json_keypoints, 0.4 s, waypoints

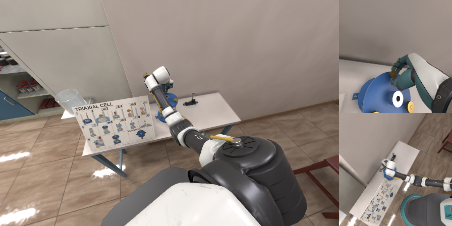R 588 -388 192, -1 1 -100, 68 -74 -1, 19, tips 14 29 124, 24 65 125, 6 63 124, -9 40 60, -21 40 54. Base. Head -35 50. Camera 58 -49 714, 52 -37 -77, -58 -81 0
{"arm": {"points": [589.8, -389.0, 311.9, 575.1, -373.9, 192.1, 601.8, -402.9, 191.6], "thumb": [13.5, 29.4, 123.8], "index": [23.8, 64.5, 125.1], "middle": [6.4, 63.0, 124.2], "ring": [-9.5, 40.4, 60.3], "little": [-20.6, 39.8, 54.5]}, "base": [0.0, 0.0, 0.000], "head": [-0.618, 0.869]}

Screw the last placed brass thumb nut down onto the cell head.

{"arm": {"points": [592.0, -387.6, 312.4, 579.6, -366.6, 192.6, 602.5, -408.1, 192.3], "thumb": [13.4, 24.9, 124.0], "index": [23.9, 69.5, 125.2], "middle": [6.3, 67.7, 124.5], "ring": [-9.5, 40.4, 60.9], "little": [-20.6, 39.7, 55.6]}, "base": [0.0, 0.1, 0.000]}
